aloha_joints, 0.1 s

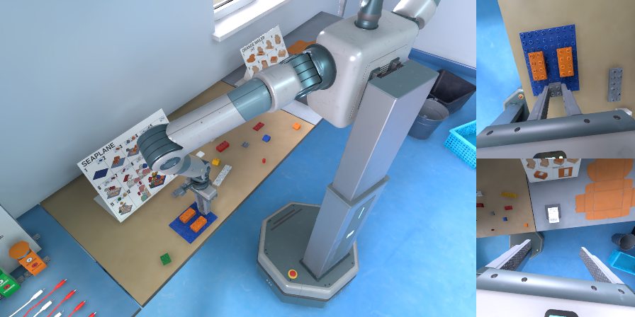R joints -4 124 8 123 121 -75 33, 414 -439 549, 0 0 -100, 0 -100 0, 128. L joints 39 83 -108 115 -142 37 -15, 225 511 26, 0 0 -100, 97 24 0, 30. Torso joints 887. Base. Camera -468 846 1168, 54 -40 -74, -59 -80 0
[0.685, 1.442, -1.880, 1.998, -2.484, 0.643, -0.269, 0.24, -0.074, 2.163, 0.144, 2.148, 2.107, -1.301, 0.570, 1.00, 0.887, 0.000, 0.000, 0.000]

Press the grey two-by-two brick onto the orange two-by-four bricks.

[0.683, 1.445, -1.878, 2.006, -2.488, 0.647, -0.265, 0.16, -0.072, 2.163, 0.144, 2.147, 2.109, -1.304, 0.569, 1.00, 0.886, 0.000, 0.000, 0.000]
